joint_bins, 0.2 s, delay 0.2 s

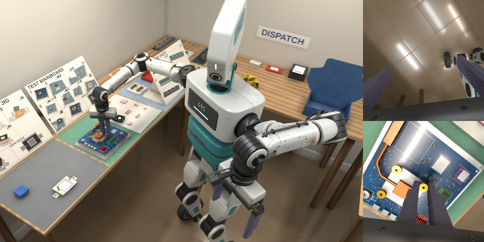R joints 67 73 -79 96 -98 80 -33, 430 -437 54, 0 0 -100, -82 57 0, 17. L joints 1 134 7 91 135 -96 6, 362 447 415, 0 0 -100, 0 -100 0, 128. Torso joints 384. Base. Camera 767 748 1146, -44 -63 -64, -84 54 5

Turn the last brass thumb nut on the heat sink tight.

124 128 132 128 127 128 213 0 128 128 128 128 128 128 128 255 128 128 128 128
